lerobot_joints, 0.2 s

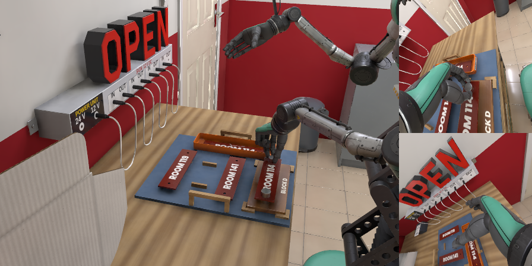R joints 19 23 1 110 48 -69 71, 557 -176 318, 28 87 -39, 86 -42 -31, 96, tips 15 -12 123, 21 106 124, 4 106 125, -13 107 122, -28 104 102. L joints 28 46 -55 108 55 -50 -13, 394 76 64, 0 0 -100, -49 87 0, 20, tips 14 -29 125, 24 -64 126, 6 -63 126, -10 -40 66, -22 -39 60. Torso joints 365. Base. Camera 360 1083 633, 23 -86 -45, -96 -26 2
{"right_j1.pos": 18.9, "right_j2.pos": 23.0, "right_j3.pos": 1.0, "right_j4.pos": 110.2, "right_j5.pos": 47.8, "right_j6.pos": -69.4, "right_j7.pos": 71.3, "right_grip.pos": 100, "right_thumb_x.pos": 14.9, "right_thumb_y.pos": -12.0, "right_thumb_z.pos": 123.1, "right_index_x.pos": 21.1, "right_index_y.pos": 105.6, "right_index_z.pos": 124.2, "right_middle_x.pos": 3.9, "right_middle_y.pos": 106.3, "right_middle_z.pos": 125.3, "right_ring_x.pos": -12.5, "right_ring_y.pos": 106.7, "right_ring_z.pos": 121.6, "right_little_x.pos": -28.1, "right_little_y.pos": 104.4, "right_little_z.pos": 102.2, "left_j1.pos": 28.1, "left_j2.pos": 45.5, "left_j3.pos": -55.1, "left_j4.pos": 108.4, "left_j5.pos": 54.9, "left_j6.pos": -50.5, "left_j7.pos": -13.1, "left_grip.pos": 21, "left_thumb_x.pos": 13.9, "left_thumb_y.pos": -28.7, "left_thumb_z.pos": 125.0, "left_index_x.pos": 24.3, "left_index_y.pos": -64.1, "left_index_z.pos": 125.5, "left_middle_x.pos": 6.2, "left_middle_y.pos": -63.2, "left_middle_z.pos": 125.8, "left_ring_x.pos": -9.6, "left_ring_y.pos": -40.1, "left_ring_z.pos": 65.7, "left_little_x.pos": -21.6, "left_little_y.pos": -38.7, "left_little_z.pos": 59.6, "t1.pos": 364.6, "forward.pos": 0.0, "left.pos": 0.0, "turn_left.pos": 0.0}

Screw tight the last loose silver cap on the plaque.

{"right_j1.pos": 19.0, "right_j2.pos": 23.0, "right_j3.pos": 1.0, "right_j4.pos": 110.2, "right_j5.pos": 47.8, "right_j6.pos": -69.4, "right_j7.pos": 71.3, "right_grip.pos": 100, "right_thumb_x.pos": 14.9, "right_thumb_y.pos": -12.0, "right_thumb_z.pos": 123.1, "right_index_x.pos": 21.1, "right_index_y.pos": 105.6, "right_index_z.pos": 124.3, "right_middle_x.pos": 3.9, "right_middle_y.pos": 106.3, "right_middle_z.pos": 125.3, "right_ring_x.pos": -12.6, "right_ring_y.pos": 106.7, "right_ring_z.pos": 121.6, "right_little_x.pos": -28.1, "right_little_y.pos": 104.3, "right_little_z.pos": 102.2, "left_j1.pos": 27.2, "left_j2.pos": 45.5, "left_j3.pos": -54.8, "left_j4.pos": 109.3, "left_j5.pos": 52.1, "left_j6.pos": -50.2, "left_j7.pos": -9.9, "left_grip.pos": 4, "left_thumb_x.pos": 16.1, "left_thumb_y.pos": -40.9, "left_thumb_z.pos": 120.9, "left_index_x.pos": 23.2, "left_index_y.pos": -60.8, "left_index_z.pos": 124.0, "left_middle_x.pos": 6.2, "left_middle_y.pos": -59.3, "left_middle_z.pos": 123.3, "left_ring_x.pos": -9.6, "left_ring_y.pos": -40.6, "left_ring_z.pos": 63.2, "left_little_x.pos": -20.6, "left_little_y.pos": -39.7, "left_little_z.pos": 57.6, "t1.pos": 364.6, "forward.pos": 0.2, "left.pos": 0.0, "turn_left.pos": 0.0}
